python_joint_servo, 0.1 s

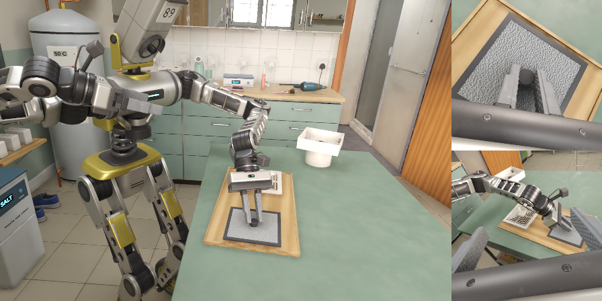R joints 59 95 -33 129 -33 46 -39, 350 -183 1163, 38 87 -31, 92 -40 0, 110. L joints 75 21 -85 89 -125 56 35, 559 -32 872, 49 -40 -77, -62 -78 0, 20. Torso joints 358. Base. Camera 897 -596 1334, -57 73 -39, 78 63 4
right.servo_j([1.026, 1.650, -0.578, 2.252, -0.569, 0.795, -0.678])
right.gripper.move(0.110)
left.servo_j([1.314, 0.362, -1.481, 1.545, -2.185, 0.972, 0.619])
left.gripper.move(0.020)
torso.move(0.358)
base.move(0.000, 0.000, 0.000)

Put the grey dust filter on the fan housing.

right.servo_j([1.026, 1.650, -0.578, 2.252, -0.570, 0.794, -0.677])
left.servo_j([1.348, 0.389, -1.456, 1.598, -2.184, 1.039, 0.681])
left.gripper.move(0.000)
